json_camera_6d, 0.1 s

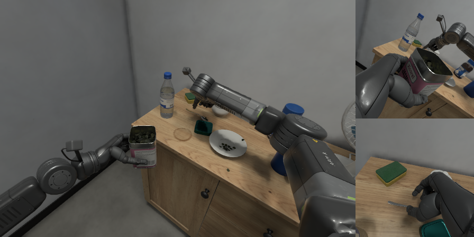R 96 -64 785, -30 50 81, 75 -40 53, 14, tips 15 26 124, 15 67 126, 7 44 74, -10 41 65, -22 39 59. L -106 101 517, 91 26 33, 7 68 -73, 67, tips 18 -7 125, 20 -89 125, 3 -88 125, -13 -88 122, -28 -85 109. Camera 500, 6 -77 -63
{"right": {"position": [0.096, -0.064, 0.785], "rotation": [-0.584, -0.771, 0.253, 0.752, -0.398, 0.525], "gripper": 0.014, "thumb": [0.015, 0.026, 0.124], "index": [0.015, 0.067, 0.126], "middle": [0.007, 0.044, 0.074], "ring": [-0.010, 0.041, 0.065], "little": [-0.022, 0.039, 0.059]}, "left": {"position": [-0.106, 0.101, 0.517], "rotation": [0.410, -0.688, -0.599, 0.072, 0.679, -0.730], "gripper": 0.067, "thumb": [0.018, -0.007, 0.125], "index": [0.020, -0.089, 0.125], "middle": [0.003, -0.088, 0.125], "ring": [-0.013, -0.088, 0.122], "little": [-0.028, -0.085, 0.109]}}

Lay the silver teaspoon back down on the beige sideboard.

{"right": {"position": [0.097, -0.057, 0.788], "rotation": [-0.596, -0.765, 0.245, 0.741, -0.405, 0.536], "gripper": 0.014, "thumb": [0.015, 0.027, 0.124], "index": [0.015, 0.068, 0.125], "middle": [0.006, 0.044, 0.073], "ring": [-0.010, 0.040, 0.065], "little": [-0.021, 0.038, 0.059]}, "left": {"position": [-0.106, 0.100, 0.517], "rotation": [0.410, -0.688, -0.599, 0.072, 0.679, -0.730], "gripper": 0.052, "thumb": [0.019, -0.056, 0.111], "index": [0.020, -0.060, 0.121], "middle": [0.004, -0.071, 0.122], "ring": [-0.012, -0.082, 0.122], "little": [-0.027, -0.083, 0.110]}}
